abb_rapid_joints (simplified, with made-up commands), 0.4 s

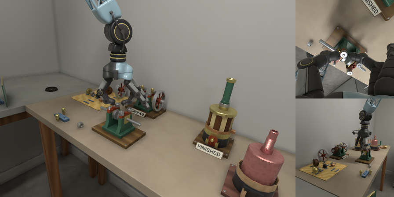R joints -14 33 -31 120 29 33 27, 608 -121 973, 2 -2 -100, 44 -90 3, 22, tips 0 -24 158, 30 118 162, 0 21 160, -30 118 163. Torso joints 567. Base. Camera 68 -464 1253, 87 35 -36, 40 -91 9
MoveAbsJ [-13.9,32.9,-31.3,119.9,28.7,33.2,26.7], v10, fine, tool0;
g_MoveTo 22.4;
Set_thumb [0.0,-24.3,158.0];
Set_index [30.3,118.1,162.1];
Set_middle [0.0,21.5,160.1];
Set_ring [-30.3,118.3,162.5];
Set_torso [567.1];
Set_base [0.0,0.0,0.0];

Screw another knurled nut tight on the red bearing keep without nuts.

MoveAbsJ [-8.8,31.5,-24.7,121.0,23.7,29.0,8.4], v80, fine, tool0;
g_MoveTo 0.6;
Set_thumb [0.0,-20.5,157.0];
Set_index [30.3,124.0,157.6];
Set_middle [0.0,12.2,158.7];
Set_ring [-30.3,124.7,156.8];
Set_base [0.1,0.0,0.0];
